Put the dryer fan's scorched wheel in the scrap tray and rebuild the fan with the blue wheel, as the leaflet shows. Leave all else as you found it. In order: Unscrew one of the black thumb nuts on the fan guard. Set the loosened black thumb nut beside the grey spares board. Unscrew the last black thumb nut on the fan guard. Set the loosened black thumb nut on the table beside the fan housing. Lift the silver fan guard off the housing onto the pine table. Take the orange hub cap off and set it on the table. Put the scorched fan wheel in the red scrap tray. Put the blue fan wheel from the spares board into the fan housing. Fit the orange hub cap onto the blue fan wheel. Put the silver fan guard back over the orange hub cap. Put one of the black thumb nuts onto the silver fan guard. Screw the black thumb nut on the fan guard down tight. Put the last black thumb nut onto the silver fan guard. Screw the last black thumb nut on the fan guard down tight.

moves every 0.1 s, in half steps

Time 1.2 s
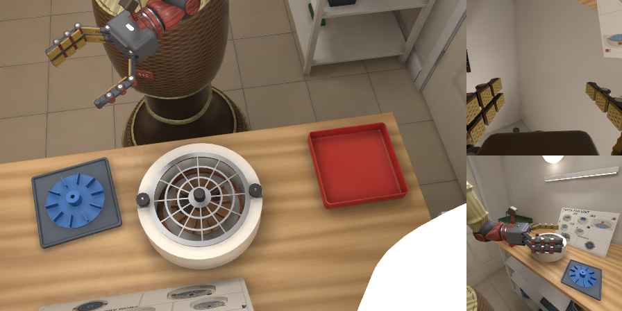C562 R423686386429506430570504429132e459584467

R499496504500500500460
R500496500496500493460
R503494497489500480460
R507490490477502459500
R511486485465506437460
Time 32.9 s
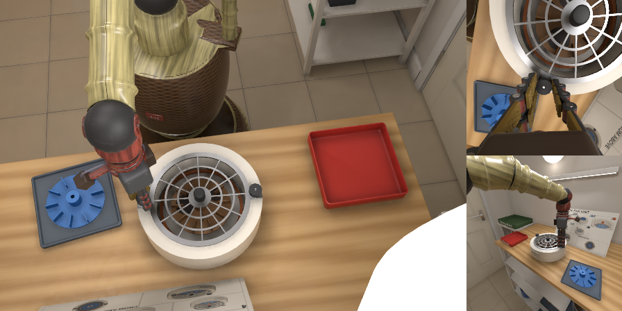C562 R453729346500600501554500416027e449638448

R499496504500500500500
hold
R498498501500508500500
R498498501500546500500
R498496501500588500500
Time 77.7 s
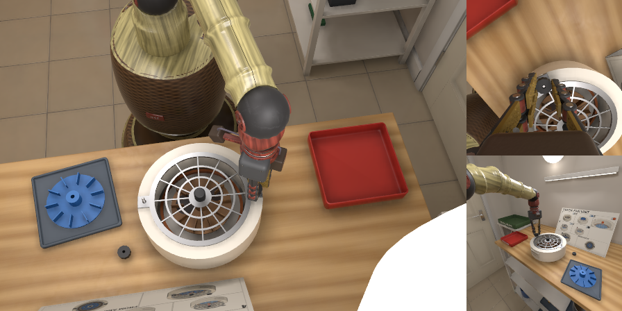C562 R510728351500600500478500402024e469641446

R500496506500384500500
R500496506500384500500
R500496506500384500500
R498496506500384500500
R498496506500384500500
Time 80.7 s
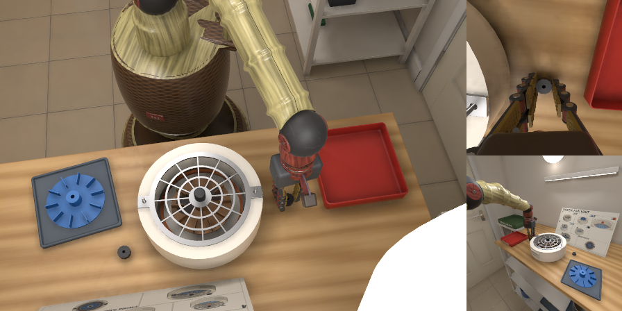C562 R529750354500600500596500528025e479648441

R497520503
R498502501
hold
hold
R499500502502498501515
hold
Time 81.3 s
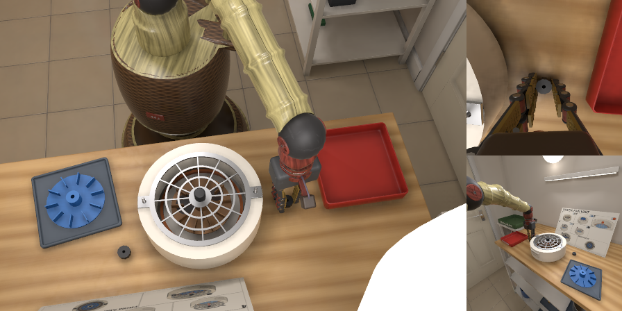C562 R529752354500600500596500529025e480649440

R499500502500500500500
hold
hold
R497494503
hold
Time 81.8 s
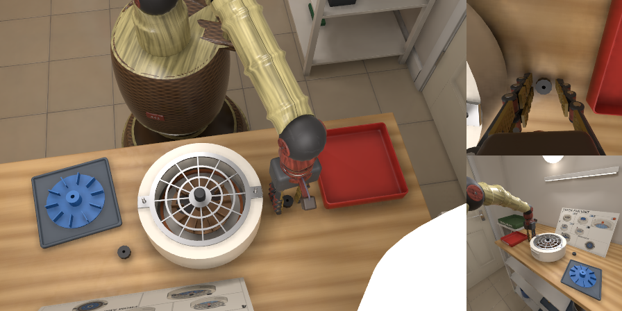C562 R529752354500600500596500529040e480649440

hold
R499490502
R499478502
R499458502
R499436502
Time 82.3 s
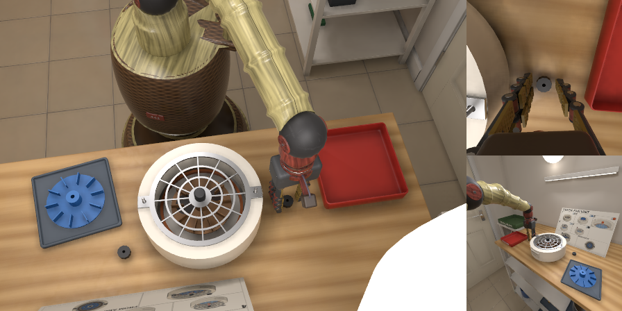C562 R529748354500600500596500529040e479648441

R498420501
R497414503
R498412501
R499412502500502500500
R493420502498512499497
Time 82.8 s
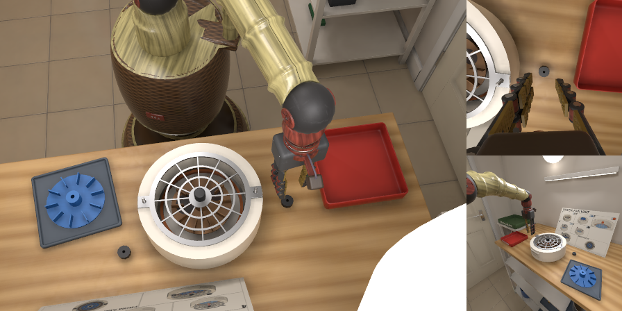C562 R529727354501600500596500528040e477643445

R484436504495526496500
R472456504492546493500
R461474505489568488500
R453490504486582483500
R450494506485590481500
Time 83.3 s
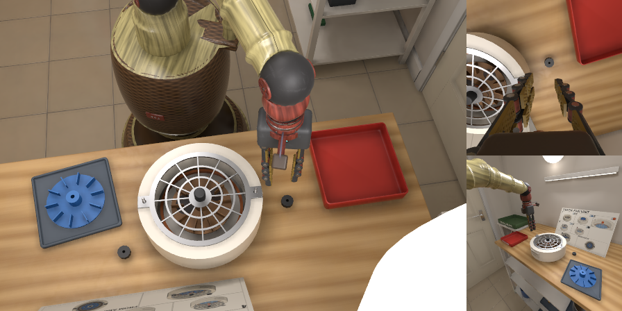C562 R522718354506599490598492482037e470637454

R448496507486592479500
R448496505489592476500
R448498505490590472500
R448496505490590470500
R448496505490588465500
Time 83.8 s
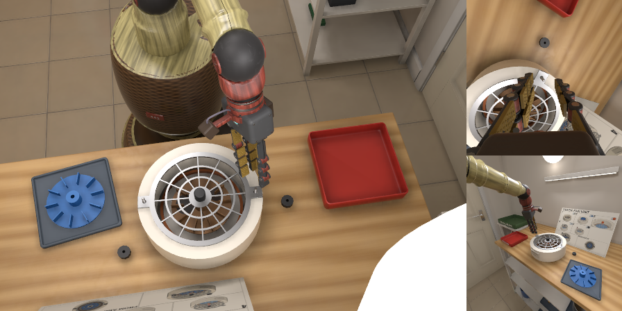C562 R509718355513595471550469419037e459631469

R448496505490588464500
R448496505493586460500
R448496505494584458500
R448496505493584456500
R448498507494582452500
